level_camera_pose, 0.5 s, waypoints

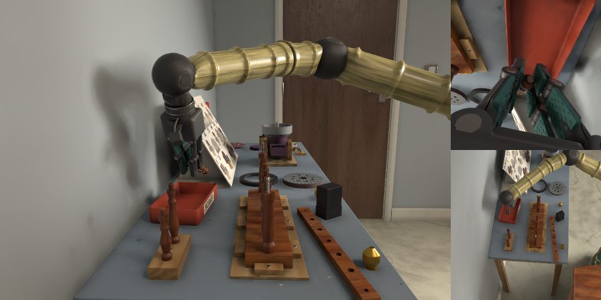R -89 195 774, 6 91 42, -92 -11 37, 15. Camera 321, -1 21 98, 100 3 0
R478549443506591542408489537015

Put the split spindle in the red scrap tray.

R472554445510584554402499520008
